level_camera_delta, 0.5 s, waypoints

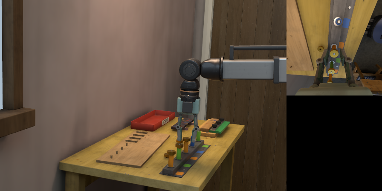R 163 369 1401, 0 100 0, 98 0 -21, 34. Camera 1220, 1 17 99, 100 -4 0

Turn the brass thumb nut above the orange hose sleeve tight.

R500500500500353500500
